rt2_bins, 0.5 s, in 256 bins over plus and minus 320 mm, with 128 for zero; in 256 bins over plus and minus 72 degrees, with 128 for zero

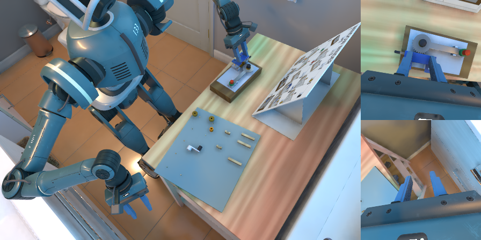R 434 -380 159, 41 -19 -89, -49 -87 -4, 41. L 381 385 100, 41 -8 -91, -17 -98 0, 38. Base. Camera 676 -365 894, -37 36 -86, 82 57 -12

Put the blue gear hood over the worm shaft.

0 128 128 128 128 128 128 161 128 128 125 128 128 128 191 128 128 128
